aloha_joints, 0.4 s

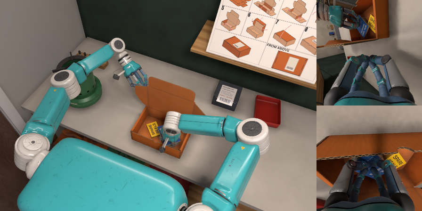R joints 93 36 -95 110 73 -62 56, 421 -46 907, 24 13 -96, 69 67 26, 8, tips 0 -9 121, 11 0 122, 0 13 123, -13 0 123. L joints 77 36 -61 42 129 -90 -41, 568 148 1007, -26 -73 -64, -58 64 -50, 5, tips 0 9 122, 6 0 122, 0 -9 122, -6 0 122. Torso joints 455. Base. Camera -163 -227 1945, 56 23 -80, 39 -92 1
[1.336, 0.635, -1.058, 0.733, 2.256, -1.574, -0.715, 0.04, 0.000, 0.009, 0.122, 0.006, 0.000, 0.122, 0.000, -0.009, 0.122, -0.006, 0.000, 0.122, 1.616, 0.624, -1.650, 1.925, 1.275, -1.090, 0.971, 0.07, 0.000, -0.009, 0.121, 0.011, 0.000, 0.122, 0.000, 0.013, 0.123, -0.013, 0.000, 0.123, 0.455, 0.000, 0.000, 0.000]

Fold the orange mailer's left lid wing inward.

[1.302, 0.685, -1.047, 0.856, 2.255, -1.525, -0.668, 0.00, 0.000, 0.008, 0.122, 0.004, 0.000, 0.121, 0.000, -0.006, 0.121, -0.004, 0.000, 0.121, 1.605, 0.614, -1.663, 1.916, 1.265, -1.088, 0.973, 0.21, 0.000, -0.028, 0.128, 0.020, 0.000, 0.126, 0.000, 0.013, 0.123, -0.013, 0.000, 0.123, 0.455, 0.000, 0.000, 0.000]
